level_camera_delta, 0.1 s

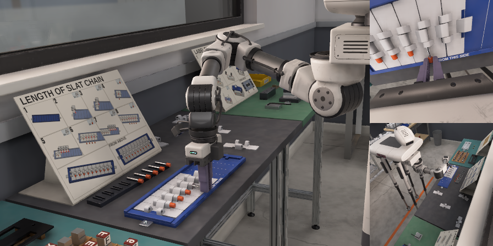R 29 451 998, 1 100 -1, 47 0 88, 10. Base. Camera 477, -1 28 96, 100 5 0

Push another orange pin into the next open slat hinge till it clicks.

R487500507500500500490 B500500500
